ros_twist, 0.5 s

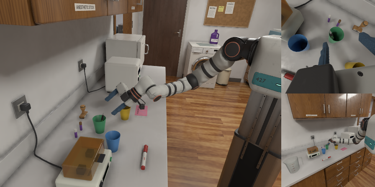R 500 -476 138, 64 -36 -68, -14 -93 35, 83. Camera 883 182 600, -57 -70 -43, -78 62 5

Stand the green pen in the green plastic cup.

twist: {linear: {x: -0.066, y: 0.016, z: 0.073}, angular: {x: 0.01, y: 0.00, z: -0.35}}
gripper: {position: 0.096}
